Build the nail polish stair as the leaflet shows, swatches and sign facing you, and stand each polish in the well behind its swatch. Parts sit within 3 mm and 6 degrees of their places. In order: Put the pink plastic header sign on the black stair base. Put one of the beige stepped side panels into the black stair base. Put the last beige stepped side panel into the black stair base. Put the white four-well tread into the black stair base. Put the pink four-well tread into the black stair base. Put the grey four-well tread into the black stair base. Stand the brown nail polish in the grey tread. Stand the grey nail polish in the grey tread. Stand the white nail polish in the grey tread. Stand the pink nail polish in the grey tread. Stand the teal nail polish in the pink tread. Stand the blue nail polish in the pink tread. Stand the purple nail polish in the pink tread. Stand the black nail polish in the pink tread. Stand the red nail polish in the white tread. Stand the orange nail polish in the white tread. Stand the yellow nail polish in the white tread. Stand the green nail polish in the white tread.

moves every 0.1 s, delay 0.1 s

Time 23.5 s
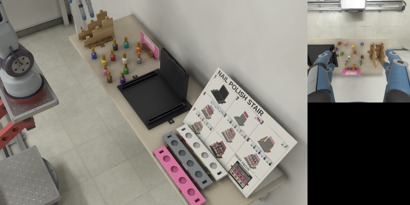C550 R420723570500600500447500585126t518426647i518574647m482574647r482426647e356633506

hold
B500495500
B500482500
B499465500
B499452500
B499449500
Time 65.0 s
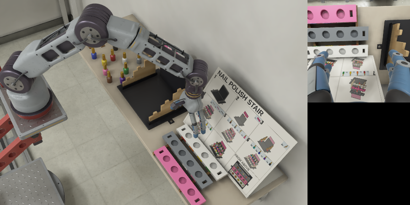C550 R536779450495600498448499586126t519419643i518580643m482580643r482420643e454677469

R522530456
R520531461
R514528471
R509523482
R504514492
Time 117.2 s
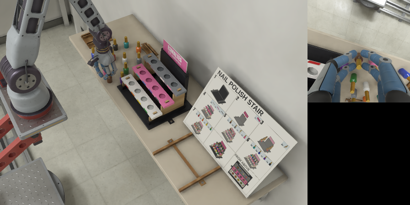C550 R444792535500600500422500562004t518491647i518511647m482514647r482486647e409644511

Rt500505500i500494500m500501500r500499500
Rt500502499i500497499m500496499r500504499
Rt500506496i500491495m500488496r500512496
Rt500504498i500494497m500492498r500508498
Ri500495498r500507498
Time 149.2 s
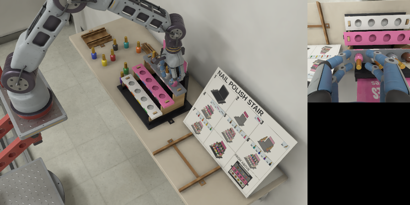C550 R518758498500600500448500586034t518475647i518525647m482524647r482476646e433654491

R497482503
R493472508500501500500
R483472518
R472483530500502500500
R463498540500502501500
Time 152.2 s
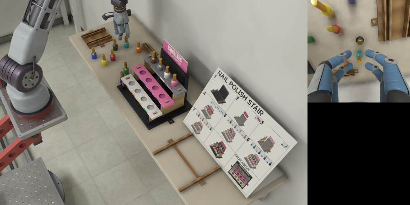C550 R460784600500600500463500593032t518476647i518524647m482524647r482476646e414661542

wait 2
R501505501t500503500i500496500m500497500r500503500
R501510501t500505500i500494500m500495500r500505500
R502516501t500505500
R501517501500501500500t500505500i500494500m500495500r500505500
R501514501t500505500i500494500m500495500r500505500
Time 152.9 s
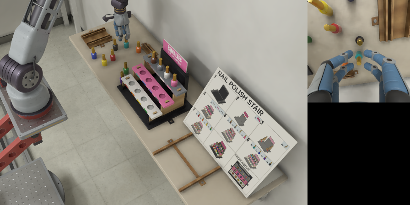C550 R460788600500600500463500593022t518481647i518519647m482519647r482481646e416664544

R500507501t500505500i500494500m500495500r500505500
R500502500t500505500i500494500m500495500r500505500
Rt500505500i500494500m500495500r500505500
Rt500505500i500494500m500495500r500502500
Rt500505500i500494500m500500499r500499500
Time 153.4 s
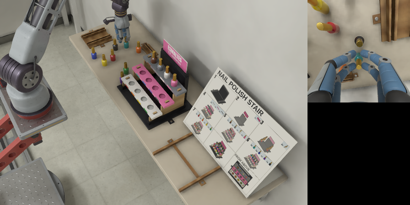C550 R460791601500600500464500593005t518489647i518510647m482514647r482486647e417665545

Rt500505500i500495499m500500499
Rt500505500
Rt500503498i500494497m500492498r500508497
Rt500502498r500507498
Rm500493498r500507498
Ri500495498
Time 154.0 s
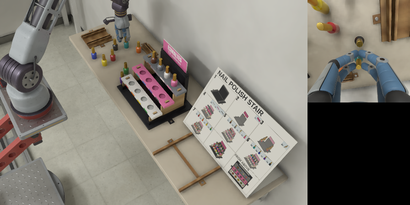C550 R460791601500600500464500593000t518493646i518505646m482513647r482486647e417665545

Rt500502499
R500497500
R500492500
R500484495500499500500
R501476486
R501472473500498500500
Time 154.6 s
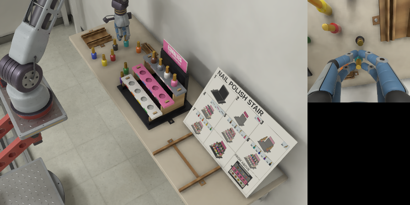C550 R460786598500600500463500593000t518492646i518505646m482513647r482486647e415662542

R501474461500497500500
R502477452500497500500
R502481447500497500500
R503483446499497500500
R504485446499497500500
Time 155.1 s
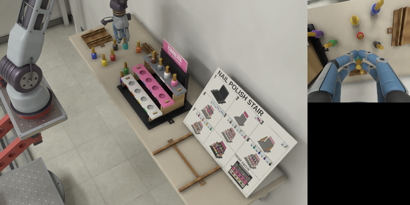C550 R461775575500600501459499591000t518492646i518505646m482513647r482486647e410649525

R508484448499497500500
R513484448500497500500
R518483450499496500500
R522483452499496501500
R525483454499497501500
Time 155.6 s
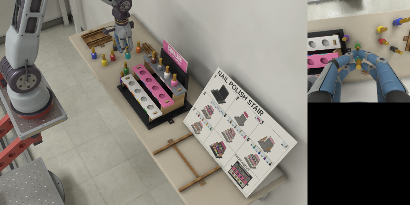C550 R468766549500600501453499588000t518492646i518505646m482513647r482486647e407643509

R529483456500497500500
R530486458499497499500
R530490460499497500500
R524497467499498500500
R516506479
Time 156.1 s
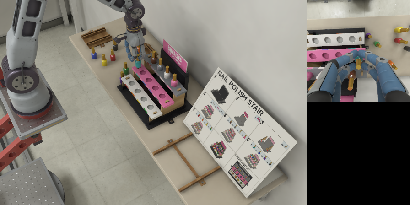C550 R482760528499600501449499586000t518492646i518505646m482513647r482486647e410642501

R507510491t500502499i500496498
R503509497
hold
R500501500
hold
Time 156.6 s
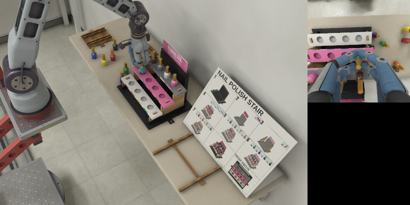C550 R484764526499600500449500586000t518492646i518505646m482513647r482486647e413643501

hold
R500504501
R501507501
R501510501
R500510500
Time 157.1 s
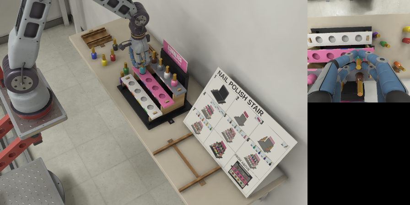C550 R484766526500600500449500586000t518492646i518505646m482513647r482486647e414644501

R500509500i500497498
R500505500t500502499
hold
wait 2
Rt500500499i500498499m500496498r500505498
R500499500t500493500i500507500m500502499r500499499
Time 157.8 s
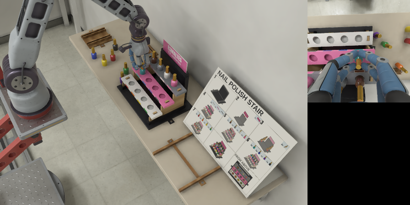C550 R484768526500600500449500586000t518492646i518506646m482513647r482486647e416645502

Rt500486501i500516501m500509500r500493500
Rt500485501i500518501m500511500r500490500
hold
Rt500496500
hold
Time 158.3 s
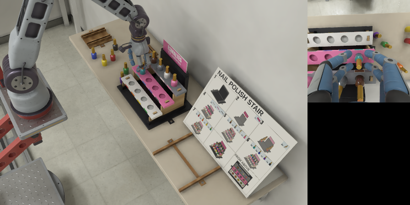C550 R484768526500600500449500586031t518476647i518523647m482524646r482476647e415645502

R500497500
R500491500
R496485503
R489479509
R478482518
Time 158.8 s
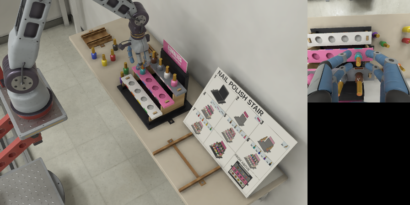C550 R482763527500600500449500586032t518476647i518524647m482524646r482476647e411643501

R466491527
R459503533
R456508535
R456511535
R456512535
